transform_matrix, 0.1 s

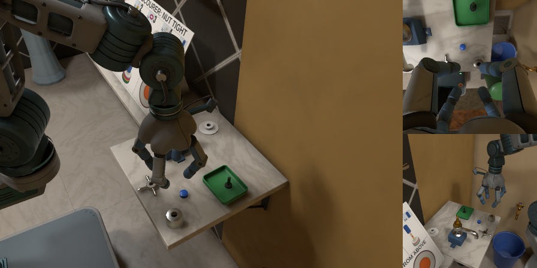R 411 -260 156, 0 0 -100, -68 -73 0, 55, tips 0 -37 157, 37 0 157, 0 37 157, -37 0 157. Camera 245 -700 705, 34 63 -69, 88 -47 1
matrix: 0.734 -0.679 -0.001 0.411 -0.679 -0.734 0.005 -0.260 -0.004 -0.003 -1.000 0.156; gripper: 0.055; thumb: 0.000 -0.037 0.157; index: 0.037 0.000 0.157; middle: 0.000 0.037 0.157; ring: -0.037 0.000 0.157

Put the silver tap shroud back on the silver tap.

matrix: 0.708 -0.707 0.002 0.401 -0.707 -0.708 0.002 -0.285 0.000 -0.003 -1.000 0.130
